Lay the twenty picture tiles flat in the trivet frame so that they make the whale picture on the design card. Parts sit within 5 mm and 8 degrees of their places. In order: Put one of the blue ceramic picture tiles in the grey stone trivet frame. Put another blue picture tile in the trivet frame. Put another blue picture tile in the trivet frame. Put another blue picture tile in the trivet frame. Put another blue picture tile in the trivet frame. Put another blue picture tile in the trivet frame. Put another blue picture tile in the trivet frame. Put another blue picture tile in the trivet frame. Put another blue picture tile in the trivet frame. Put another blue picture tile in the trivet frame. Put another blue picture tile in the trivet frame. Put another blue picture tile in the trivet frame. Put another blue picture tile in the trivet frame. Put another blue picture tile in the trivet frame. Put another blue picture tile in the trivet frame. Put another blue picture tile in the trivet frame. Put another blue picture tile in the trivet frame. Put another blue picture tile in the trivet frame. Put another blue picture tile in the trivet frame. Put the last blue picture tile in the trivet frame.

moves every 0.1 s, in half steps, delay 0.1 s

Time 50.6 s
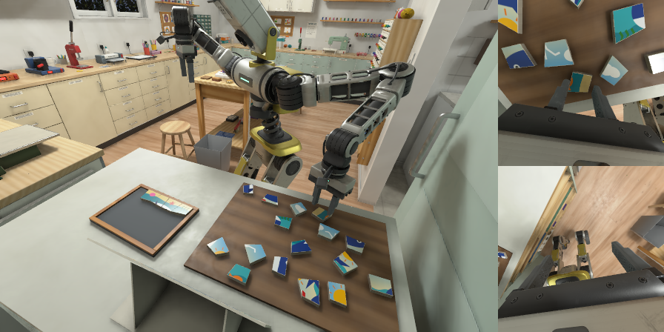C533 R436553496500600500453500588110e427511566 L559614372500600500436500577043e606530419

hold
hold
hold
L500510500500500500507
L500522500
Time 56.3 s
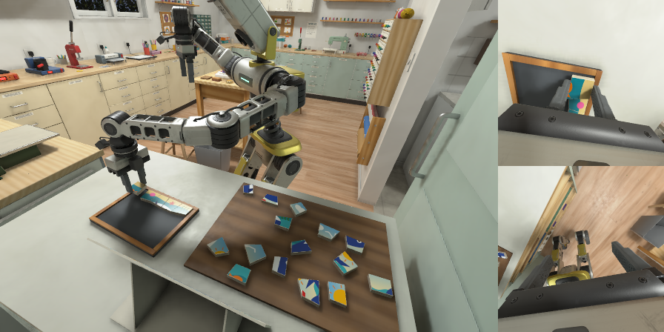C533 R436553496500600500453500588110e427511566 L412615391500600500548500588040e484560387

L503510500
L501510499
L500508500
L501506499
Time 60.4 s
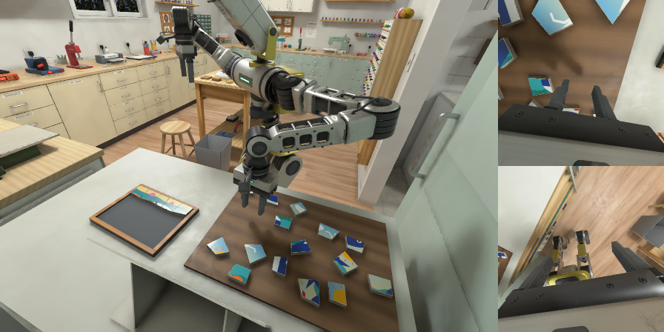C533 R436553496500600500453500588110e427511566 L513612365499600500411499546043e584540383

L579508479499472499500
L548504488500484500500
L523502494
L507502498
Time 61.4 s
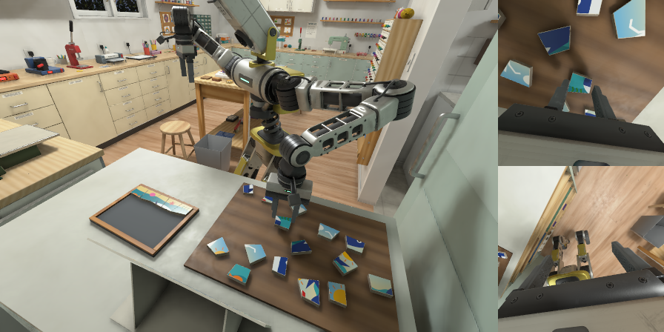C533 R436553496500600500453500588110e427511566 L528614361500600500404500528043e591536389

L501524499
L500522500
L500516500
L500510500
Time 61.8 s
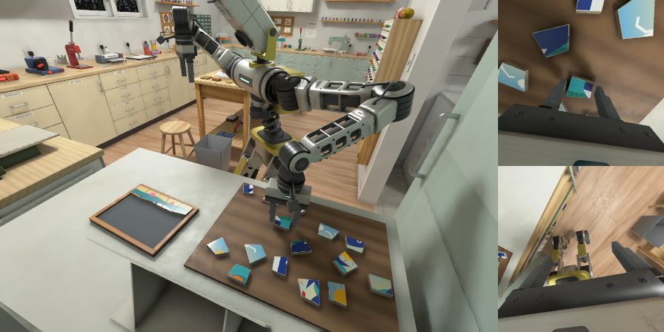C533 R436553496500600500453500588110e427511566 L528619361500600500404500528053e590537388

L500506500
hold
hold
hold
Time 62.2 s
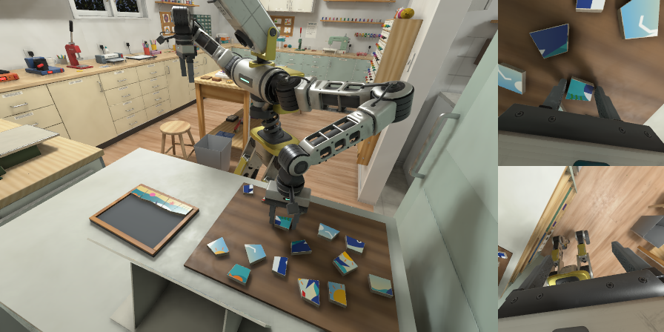C533 R436553496500600500453500588110e427511566 L529620361500600500404500528053e589537388

L500500500500500500485
hold
hold
hold
hold
L500500500500500500493
L500500500500500500504
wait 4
L500490500
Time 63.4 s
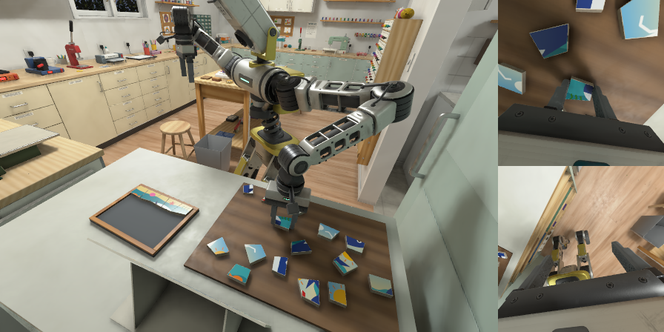C533 R436553496500600500453500588110e427511566 L529620361500600500404500528044e589537388

L500478500
L494470500
L487468499
L467472499
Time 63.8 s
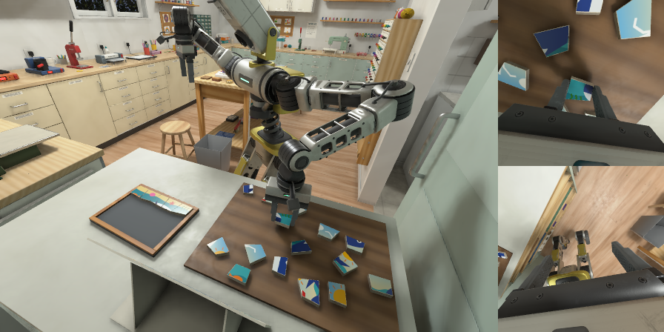C533 R436553496500600500453500588110e427511566 L528616361500600500404500528044e590536389

L445476500
L418486499500502500500
L397496501500504500500
L384500499500504500500
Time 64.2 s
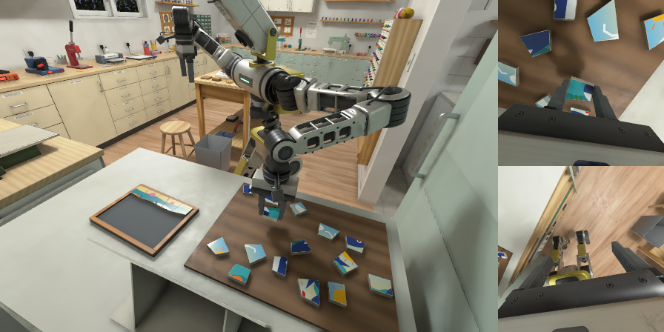C533 R436553496500600500453500588110e427511566 L516611361500600500404500529044e584540382

L381500499500504500500
L381500499500504500500
L378500499499504501500e388540461
L378504499499504501500e388530472
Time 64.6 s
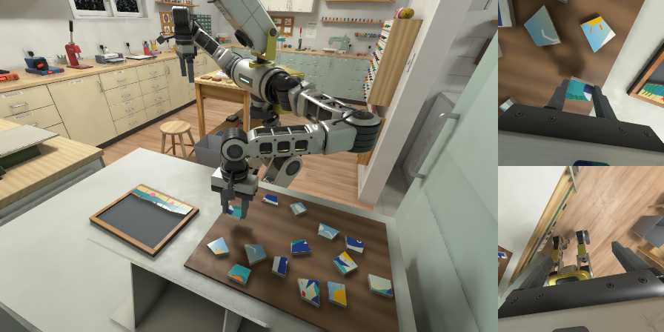C533 R436553496500600500453500588110e427511566 L487611361500600501405500532044e556553367

L380506501499504501500
L384512499500504500500
L390516499500504500500
L411518500
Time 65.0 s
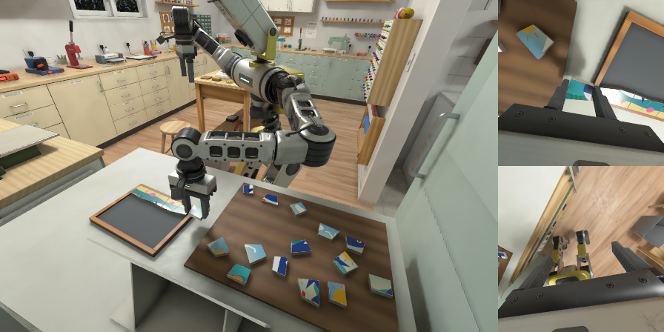C533 R436553496500600500453500588110e427511566 L461613361501600501406500535044e530559366

L434514500499502501500
L459508499
L480504500
hold
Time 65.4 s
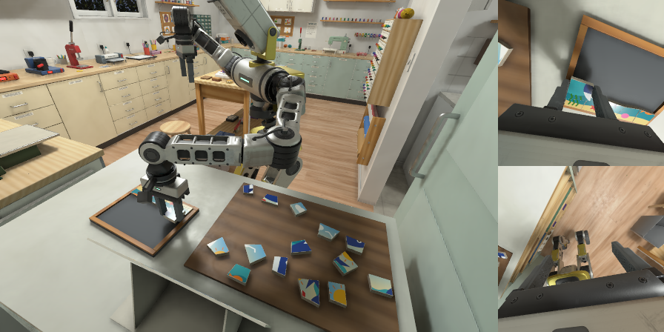C533 R436553496500600500453500588110e427511566 L449615361500600501407500536044e521560367

hold
hold
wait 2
L500502500
L500508500
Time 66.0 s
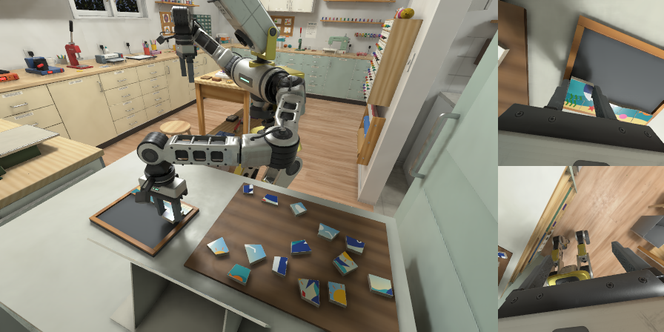C533 R436553496500600500453500588110e427511566 L448616361500600500407500536044e520560367

L501510501
L501510501
L501508501
L501506501
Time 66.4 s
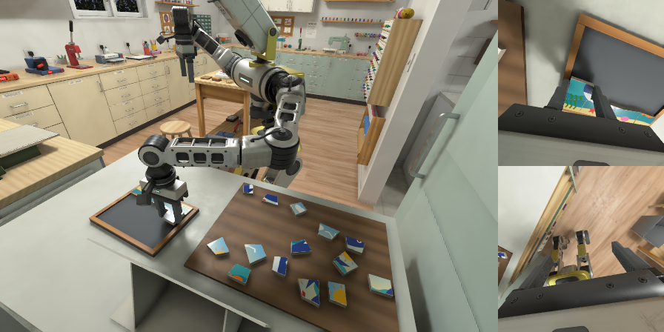C533 R436553496500600500453500588110e427511566 L448618361500600500407500536044e520561368

L503506503
L501508501
L500508500
L503506500
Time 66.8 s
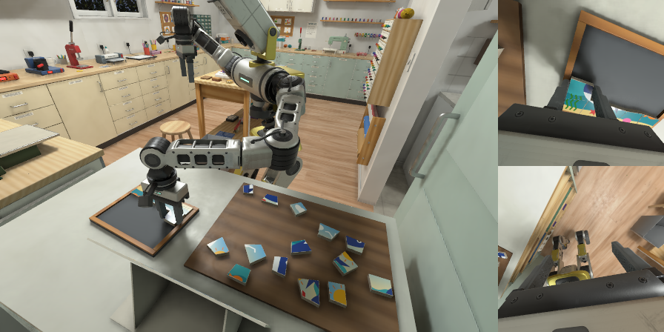C533 R436553496500600500453500588110e427511566 L449619361500600500407500536044e521562368

L503506500
hold
L500502500
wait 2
L500502500500500500510
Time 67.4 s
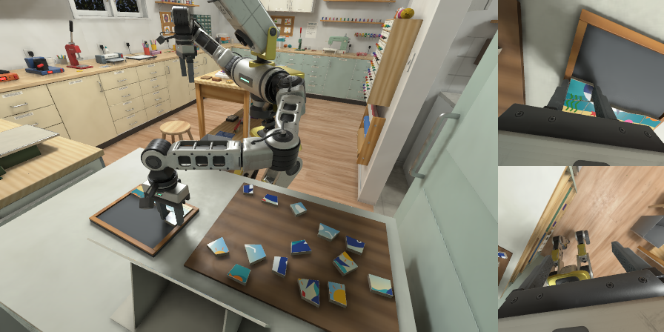C533 R436553496500600500453500588110e427511566 L449620361500600500407500536044e521562368

L500502500500500500503
hold
hold
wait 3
L500490500
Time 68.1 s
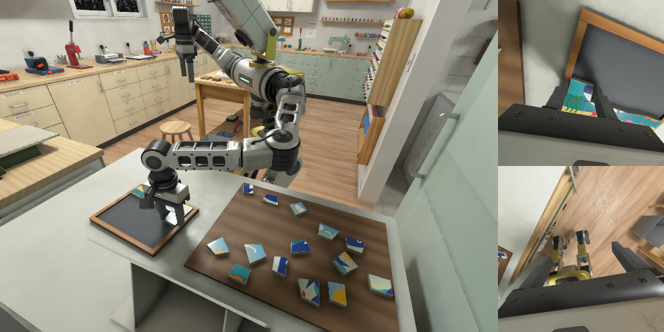C533 R436553496500600500453500588110e427511566 L449620361500600500407500536047e521562368

L501478499
L504470499
L511468494
L531470485
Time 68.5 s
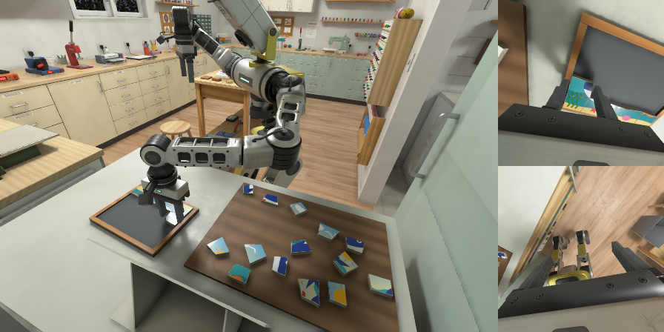C533 R436553496500600500453500588110e427511566 L450616361500600500407500536047e521561367

L550474476500498500500
L576486467
L595496459500496500500
L607500453
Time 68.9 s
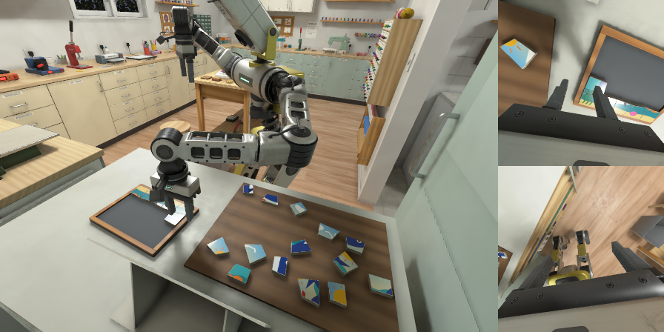C533 R436553496500600500453500588110e427511566 L463611355500600500406500535047e537557365

L608500451500496500500
L609500450500494500500
L611502451501494499500
L611502451501494499500
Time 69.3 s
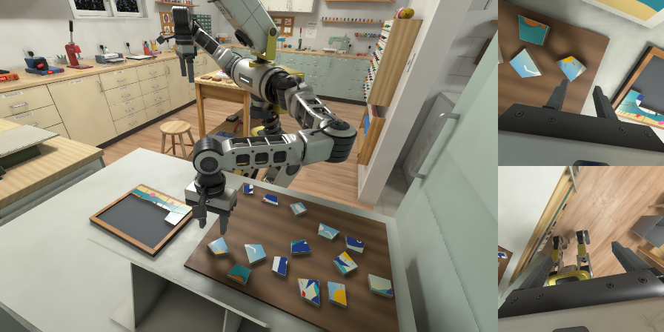C533 R436553496500600500453500588110e427511566 L484611346499600500405499532047e553554367

L608504451500494500500
L607506453
L601508456499496499500
L583510463
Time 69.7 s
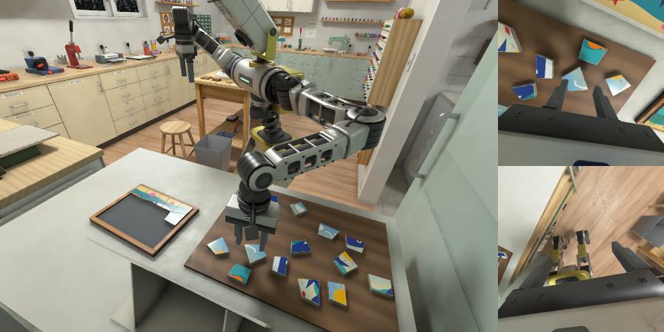C533 R436553496500600500453500588110e427511566 L511612334500600500404500528047e572546373

L562508473500498500500
L538504484
L518502493
L506502497
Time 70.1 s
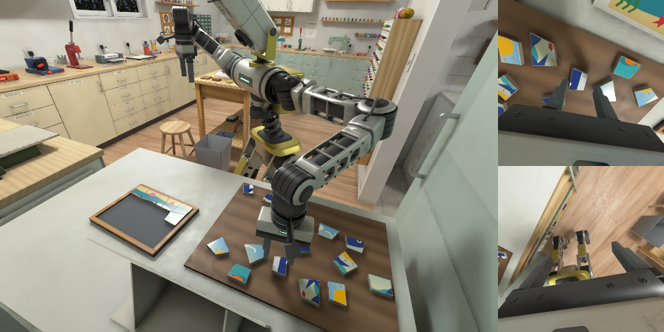C533 R436553496500600500453500588110e427511566 L523613329499600500403499526047e575544376

hold
hold
hold
hold
L500510500500498500493
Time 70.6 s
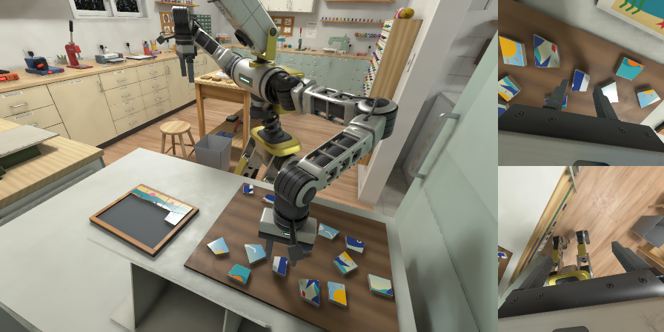C533 R436553496500600500453500588110e427511566 L523614328500600500403500526047e575544376

L500520500
L500524500500498500500
L500522500
L501516499
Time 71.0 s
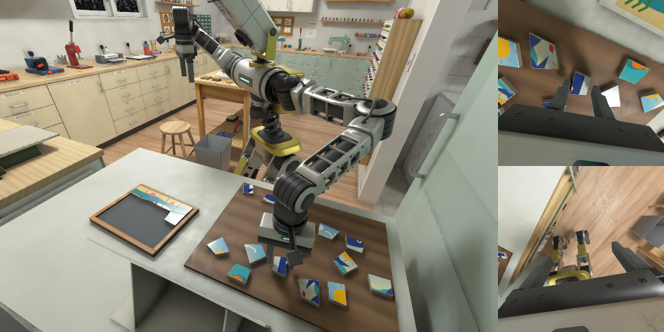C533 R436553496500600500453500588110e427511566 L523618328500600500403500525040e575544375

L500512500
L500506500
hold
hold
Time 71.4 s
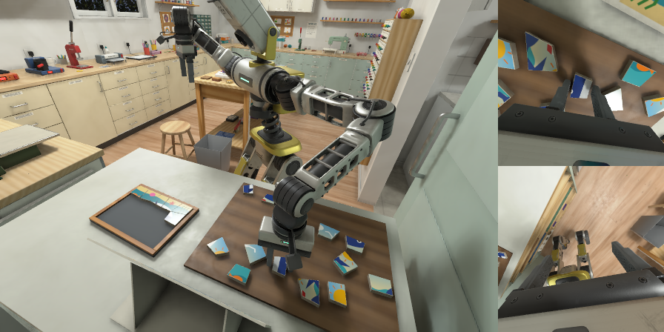C533 R436553496500600500453500588110e427511566 L523620328500600500403500525040e574544375

hold
L500500500500500500485
hold
hold
hold
hold
L500500500500500500493
L500500500500500500504
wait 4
L500490500
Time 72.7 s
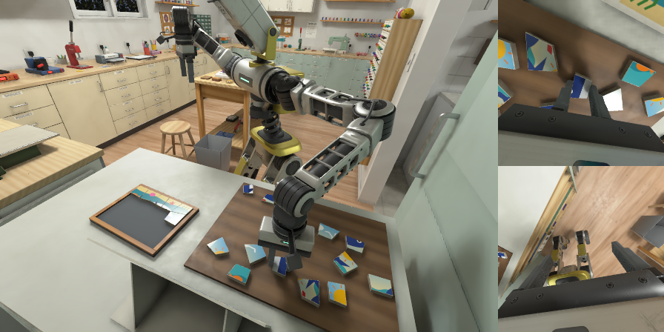C533 R436553496500600500453500588110e427511566 L523620328500600500403500525031e574544375

L499480501
L496472501500502500500
L489468503500506500500
L471470513501516499500
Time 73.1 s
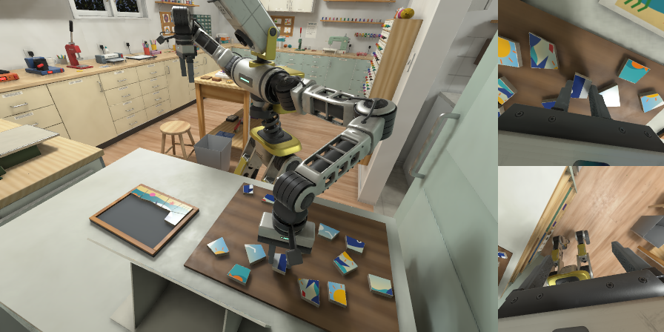C533 R436553496500600500453500588110e427511566 L523616328500600500403500525031e575544375

L450478524501528499500
L424488535500542500500
L406494543500554500500
L396498547500564500500
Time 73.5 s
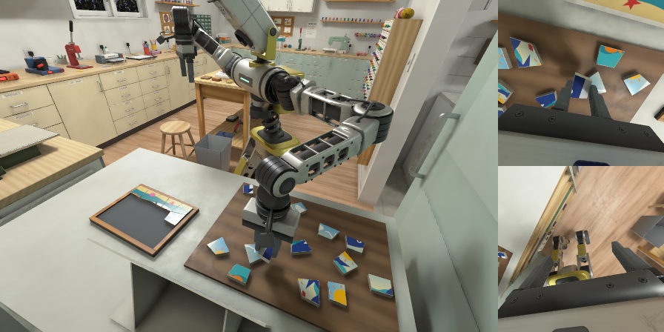C533 R436553496500600500453500588110e427511566 L509611335500600500413500549031e568548372

L392500549500568500500
L391500550501568501500e425524475
L391500550501568501500e416516478
L389500549499568501500e411520483
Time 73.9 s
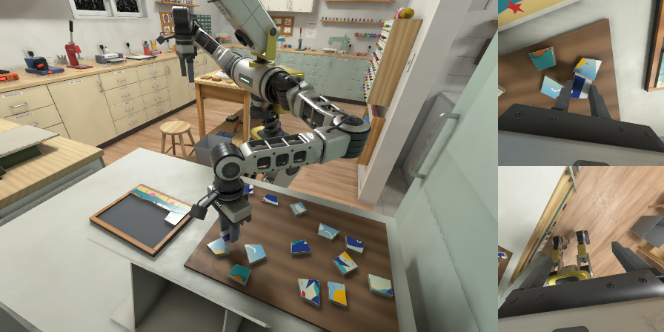C533 R436553496500600500453500588110e427511566 L486611345500600501449500586031e552553366

L391502550499568501500
L392504549501566501500
L392506549501566501500
L395510549499564501500
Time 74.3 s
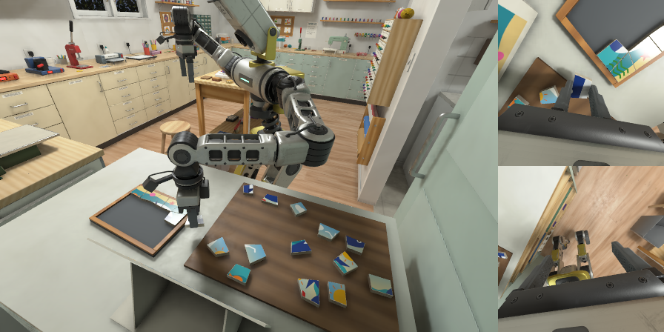C533 R436553496500600500453500588110e427511566 L465611355500600500492500600031e536557365

L400514546499560501500
L419516538500548500500
L440512528500534500500
L465508516500520503500
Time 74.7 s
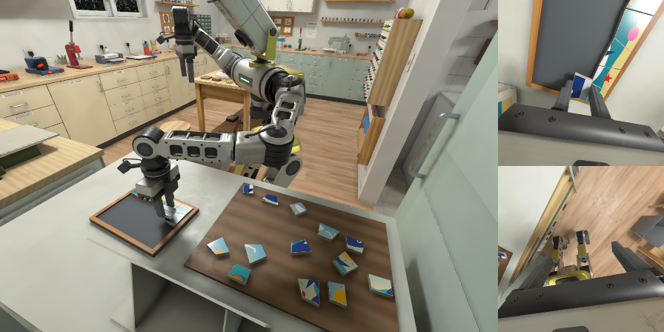C533 R436553496500600500453500588110e427511566 L443614365501600500535499594031e515560369

L483504506500510503500
L494502503
hold
hold
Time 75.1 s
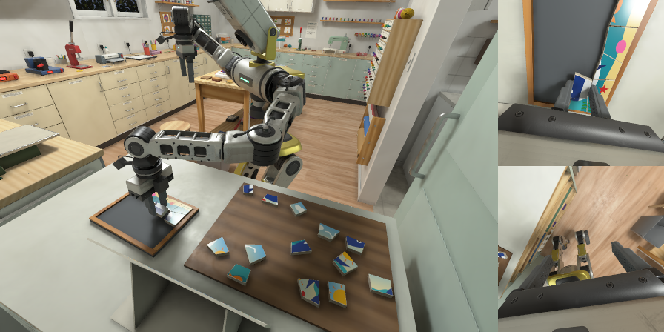C533 R436553496500600500453500588110e427511566 L438615367499600500545500589031e510561370

hold
hold
L501502499503500497500
L501506499507502496500
L500508500508502497500
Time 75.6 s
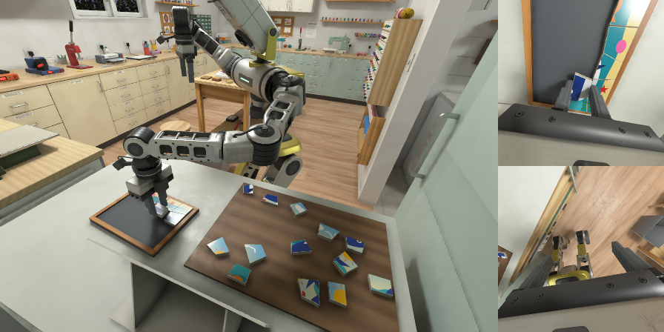C533 R436553496500600500453500588110e427511566 L438616367501600502545498589031e510561370

L500508500
L501508501501500499500
L503506503
L504504504503500497500
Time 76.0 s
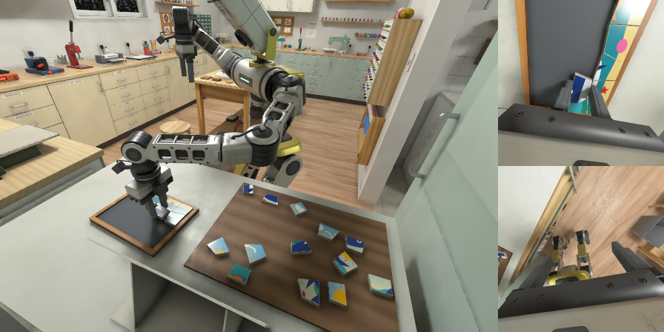C533 R436553496500600500453500588110e427511566 L439618367502600505545494589031e509562371

L503504500511500494500
L500506500514500494500
L500508500
L500506500
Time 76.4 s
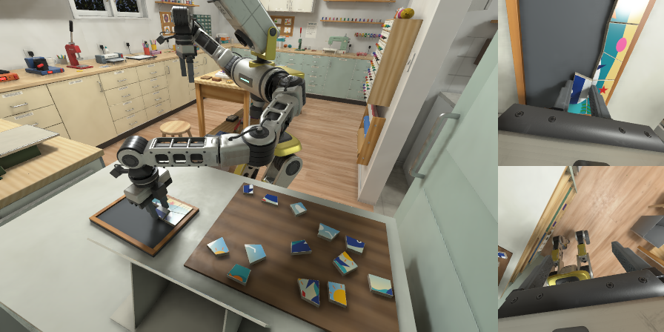C533 R436553496500600500453500588110e427511566 L439619368506599512545487588031e507562372

hold
L500502500
L500502500
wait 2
L500502500500500500510
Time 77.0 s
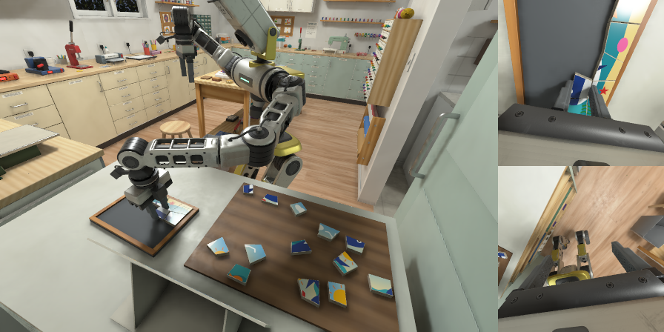C533 R436553496500600500453500588110e427511566 L439619368505599512545487588031e507563372

L500502500500500500503
hold
hold
hold
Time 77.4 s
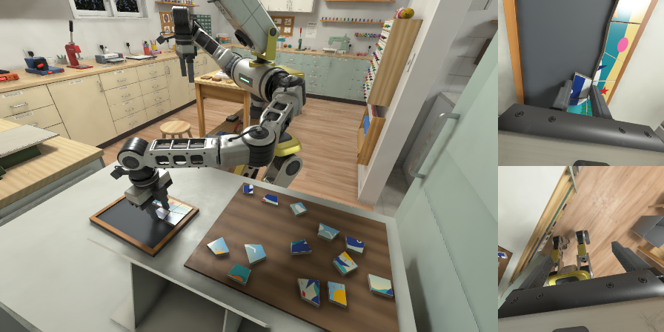C533 R436553496500600500453500588110e427511566 L439620368505599512545487588034e507563372

hold
L500490500
L501480499
L506472497500498500500
L514468494499496499500
L536470485497492500500
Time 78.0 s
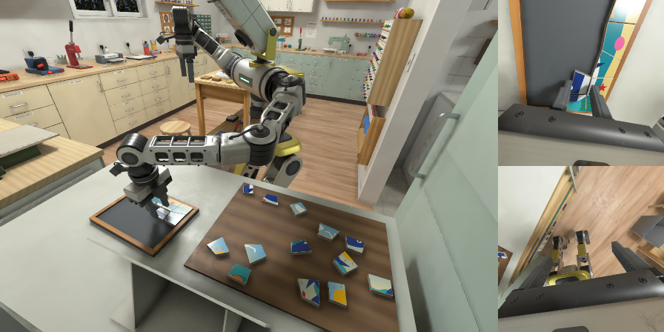C533 R436553496500600500453500588110e427511566 L440616367506599512544487589034e508561371

L565478476494486500500
L591488466489478503500
L610496458485470505500
L619500454487460504500
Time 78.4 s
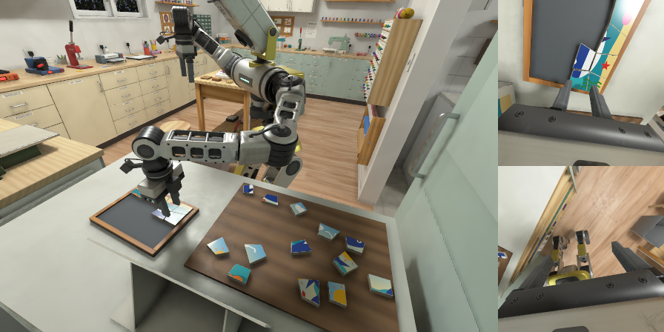C533 R436553496500600500453500588110e427511566 L456611361503600505532494595034e530558366

L622500454492454503500
L622500457496452501500
L624500458500450500500
L625500457501448499500
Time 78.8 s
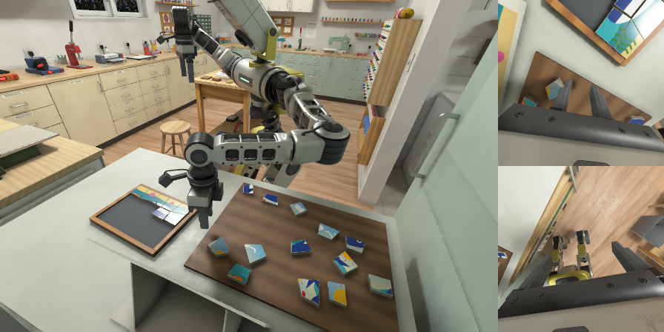C533 R436553496500600500453500588110e427511566 L479611352500600500502500600034e550554366

L624500455501448499500
L622500457500448500500
L624500458500448500500
L624500458501448499500e567472543
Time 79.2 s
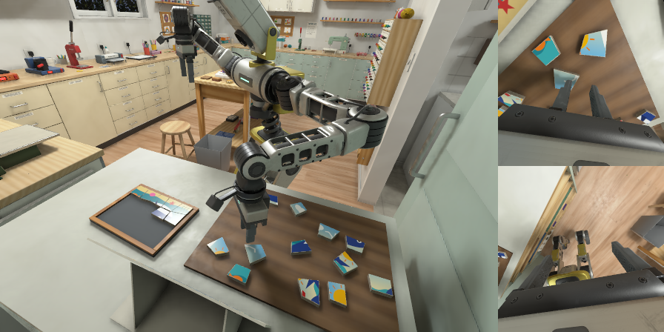C533 R436553496500600500453500588110e427511566 L510611342499600500459500591034e575544376

L624500455501448499500
L624500455499448499500
L625502457499448499500
L624502458500450500500
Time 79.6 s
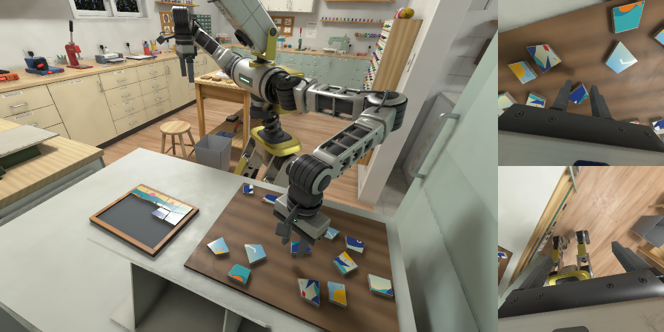C533 R436553496500600500453500588110e427511566 L537611332500600500426500568034e586539384

L624504458500454500500e522494521
L621506458499460499500e516502515
L614508460499466499500
L600508466500474500500
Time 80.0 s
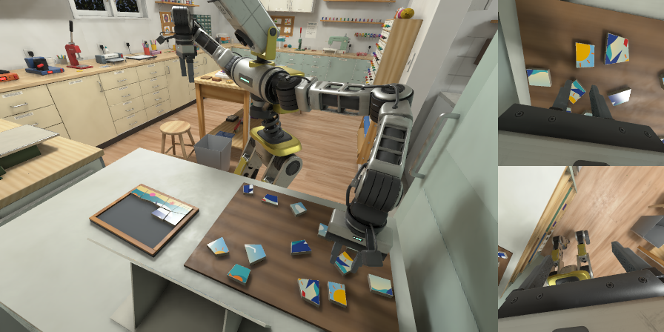C533 R436553496500600500453500588110e427511566 L561612324500600500409500542034e589538387

L576508473500482500500
L546506484
L522502491500496497500
hold
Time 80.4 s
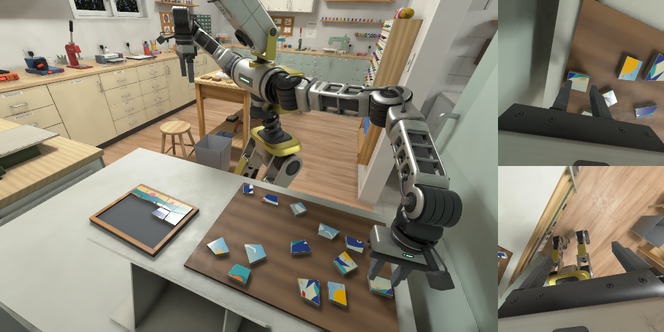C533 R436553496500600500453500588110e427511566 L578613318499600500404499529034e589539386

hold
hold
L500500500
hold
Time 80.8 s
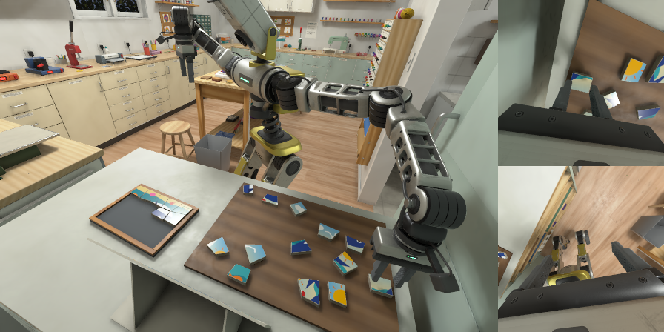C533 R436553496500600500453500588110e427511566 L579613317500600500404500528034e588540386

hold
L500510500500502500518
L500522500
L499526499
L500524500
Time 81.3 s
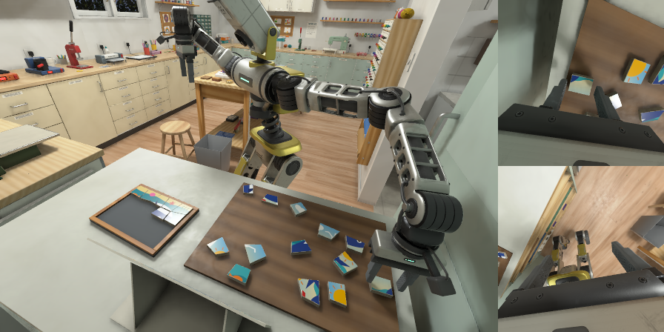C533 R436553496500600500453500588110e427511566 L579617317500600500404500529052e588540386

L500518500
L500512500
hold
L500502500
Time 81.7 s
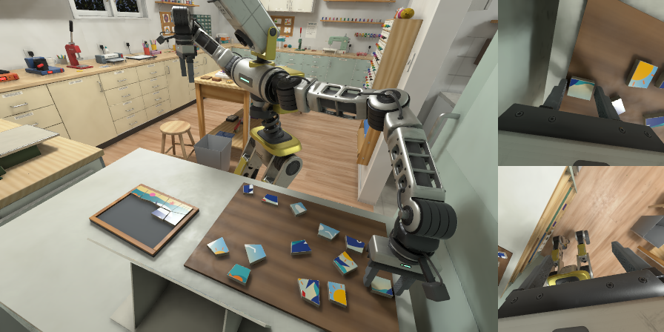C533 R436553496500600500453500588110e427511566 L579620317500600500404500529052e587541385

hold
hold
L500500500500500500485
hold
hold
